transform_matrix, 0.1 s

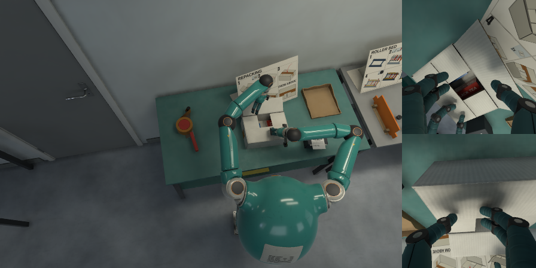R 478 -43 126, 50 11 -86, -18 98 2, 40, tips 0 -29 146, 12 27 146, -12 28 147. L 592 81 196, -10 0 -100, 88 -47 -9, 74, tips 0 48 146, 12 -44 146, -12 -42 146. Base. Camera -185 345 1595, 39 5 -92, 5 -100 -3
right matrix: -0.850 -0.180 0.495 0.478 -0.146 0.983 0.107 -0.043 -0.506 0.018 -0.862 0.126; gripper: 0.040; thumb: 0.000 -0.029 0.146; index: 0.012 0.027 0.146; middle: -0.012 0.028 0.147
left matrix: 0.466 0.880 -0.095 0.592 0.884 -0.468 0.003 0.081 -0.042 -0.085 -0.995 0.196; gripper: 0.074; thumb: 0.000 0.048 0.146; index: 0.012 -0.044 0.146; middle: -0.012 -0.042 0.146
base: 0.000 0.000 0.000

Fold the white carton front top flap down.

right matrix: -0.853 -0.175 0.492 0.479 -0.149 0.985 0.092 -0.044 -0.500 0.006 -0.866 0.119; gripper: 0.043; index: 0.012 0.035 0.149; middle: -0.012 0.029 0.147
left matrix: 0.212 0.971 -0.113 0.613 0.977 -0.214 -0.009 0.094 -0.033 -0.108 -0.994 0.197; gripper: 0.071; thumb: 0.000 0.045 0.146; index: 0.012 -0.043 0.146; middle: -0.012 -0.043 0.146
